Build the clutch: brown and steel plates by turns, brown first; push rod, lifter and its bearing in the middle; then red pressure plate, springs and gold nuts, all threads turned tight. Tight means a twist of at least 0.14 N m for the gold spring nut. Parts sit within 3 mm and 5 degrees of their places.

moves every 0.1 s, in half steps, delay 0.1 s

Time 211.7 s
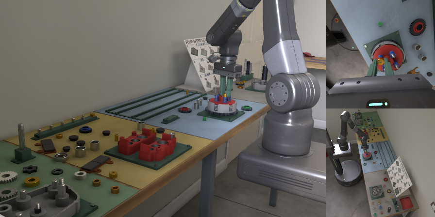C516 R567590609500600500464501593019e582462550

R498500499501618498500
R498500499501618498500
R498500499503618499500
R498500499502618501500
R498500499502618501500
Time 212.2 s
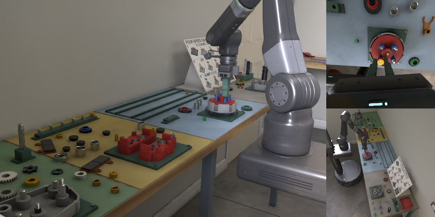C516 R567590609501600500560500580019e581462550

R498500499502618501500
R498500499503618499500
R498500499501620498500
R498500499500620500500
R500500500500618500500
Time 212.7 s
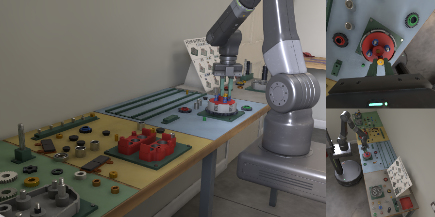C516 R567590609501600500598499481019e581462550

R500500500502618501500
R500500500503618499500
R500500500501618498500
R500500500500618500500
R500500500502618501500
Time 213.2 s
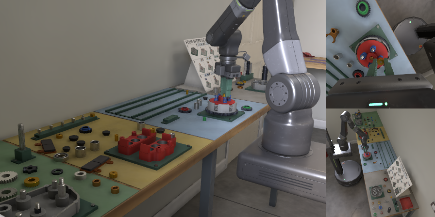C516 R567591609501600500526499403019e581462550

R501500498503618499500
R501500498501618498500
R499500497500610500510
R499500497500570500507
hold
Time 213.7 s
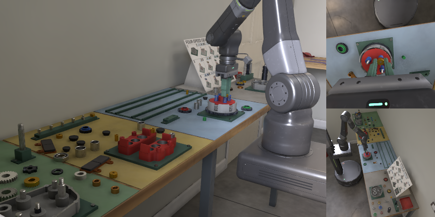C516 R567591609500600499429500429019e581462550

hold
hold
R501498498
hold
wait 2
R500500500500454500500
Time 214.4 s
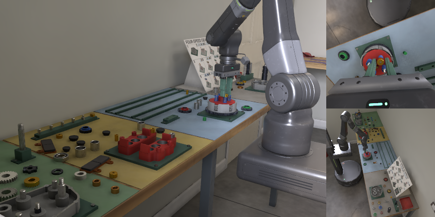C516 R567591609500600499427500432026e581462550

R500500500500406500500
R499498497500390500500
R499498497500390500500
R501498498500388500500
R501500498499388502500
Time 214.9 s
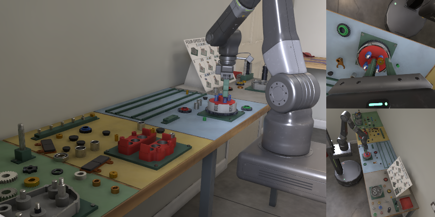C516 R567591609501600500504500400026e581462550

R501500498499388502500
R501500498500388500500
R499498497500388500500
R499498497500388500500
R500498500500390500500
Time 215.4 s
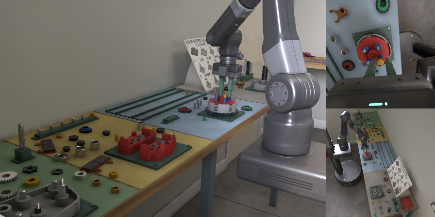C516 R567591609500600500589500455026e582462549

R500500500500390500500
R501500498498388499500
R499500497498388499500
R499498497500388500500
R501498498500388500500
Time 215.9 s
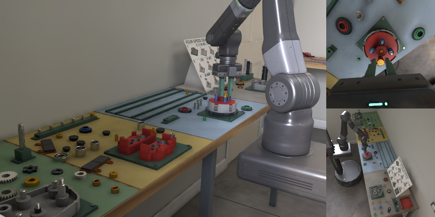C516 R567591609501600500577500564026e581462550

R501498498500388500500
R501500498500388500500
R501500498500388500500
R501498498498390499500
R498498499498390499500
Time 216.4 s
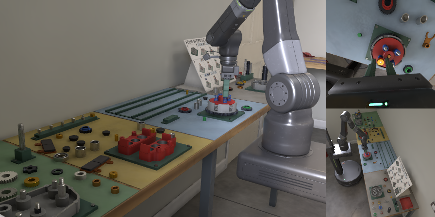C516 R567591609501600500482500598026e581462550

R498500499499388502500
R501500498499388502500
R501498498500396500474
R499498497500436500500
R499500497500478500500
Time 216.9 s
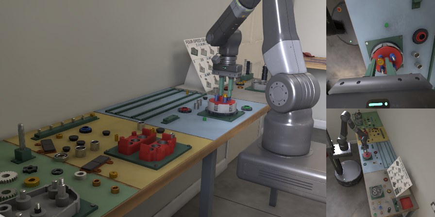C516 R567590609501600500413501548026e581462550

hold
R500500500
hold
R500500500500508500500
R500500500500546500500
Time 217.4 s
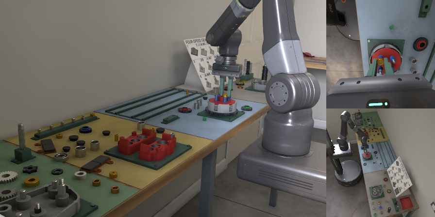C516 R567591609501600499414501551019e581462550

R500500500502588501500
R500500500501608498500
R500500500501612498500
R500500500501612498500
R501500498502612501500
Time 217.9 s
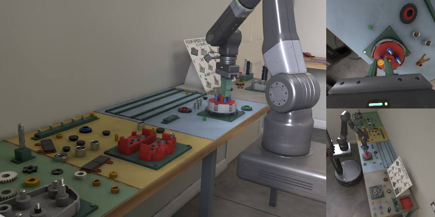C516 R567591609501600499487501599019e581462550

R501500498502612501500
R501500498501612498500
R501500498501612498500
R501500498500612500500
R499500497500612500500
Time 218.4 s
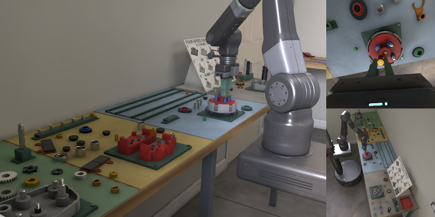C516 R567591609500600500580500560019e581462550

R499500497501612498500
R499500497501612498500
R499500497502612501500
R499500497502612501500
R499500497500612500500
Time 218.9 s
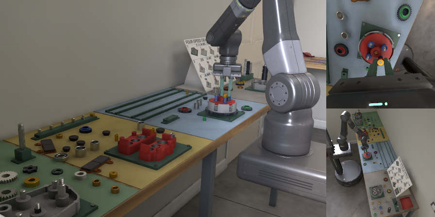C516 R567591609501600500591499459019e581462550

R499500497500612500500
R499500497500612500500
R499500497500612500500
R498500499500612500500
R498500499501612498500
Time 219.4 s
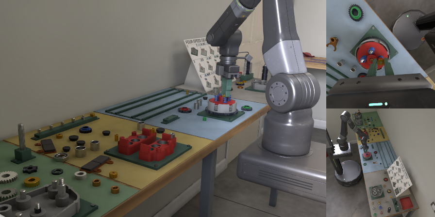C516 R567591609500600499510499401019e581462550

R498500499501614498500
R498500499502614501500
R498500499502604501510
R498500499500566500507
hold
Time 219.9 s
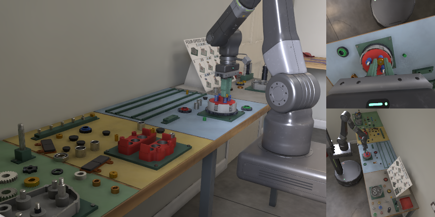C516 R567591609501600500428500431019e581463550

hold
hold
hold
R501498498
hold
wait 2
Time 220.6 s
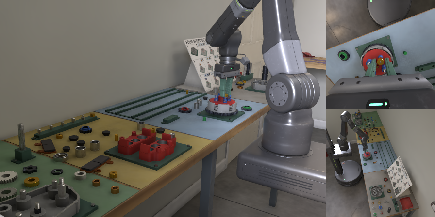C516 R567591609501600499427500432026e581463550

R495480497500498500500
R484464495500492500505
R449470486502470501500
R414488478500448500500
R397500472500438500500
R395504468500436500500
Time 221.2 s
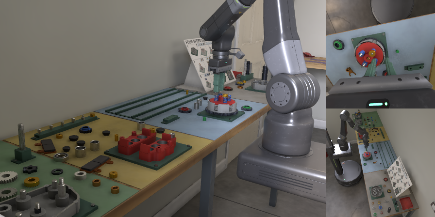C516 R554585606501600500448500415031e577462545

R397506460500436500500
R399506454499434502500
R401504451499434502500
R402502449499436502500
R403502447499436502500
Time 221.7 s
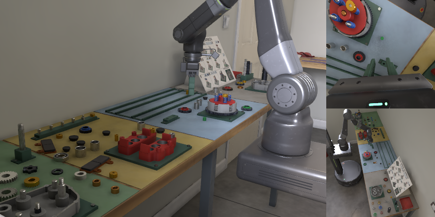C516 R523587592501600500513500401031e566464541

R404504446499436502500
R404504446499434502500
R403502447499434502500
R403502447499436502500
R404504446499436502500
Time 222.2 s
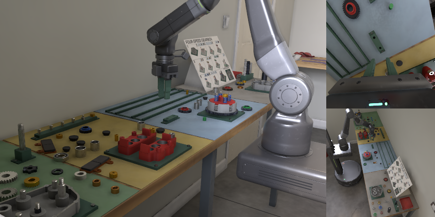C516 R499588579501600500564500423031e552469536

R404502446499436502500
R406502447500436500500
R405502448500436500500
R405502448497436501500
R406502447497436501500
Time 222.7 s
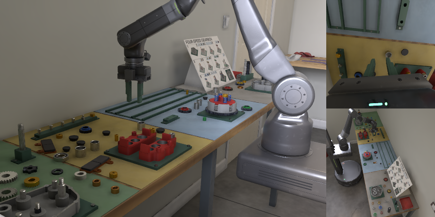C516 R472589564501600500597499474031e537477531

R406502447499436502500
R406502447499436502500
R405502448499436502500
R405504448499436502500
R405504448499436502500
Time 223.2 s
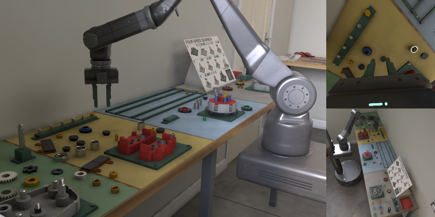C516 R445590550501600500594499535031e522490524

R405502448499436502500
R409506449499438502500
R421530456499446502500
R437552464499456502500
R464556479499474502500
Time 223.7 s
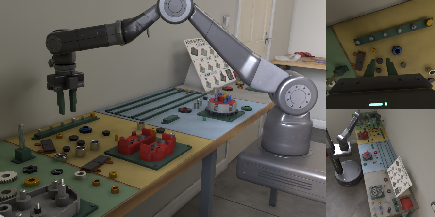C516 R421595536501600500561499579031e506510518

R488546492
R502524501502498501500
hold
hold
R502498501
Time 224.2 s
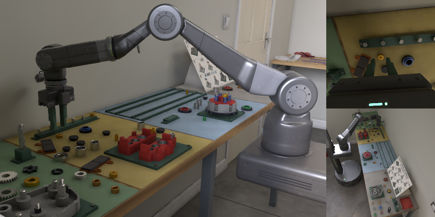C516 R418603534501600500554499584031e504515517

hold
hold
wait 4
R506496502
hold
hold
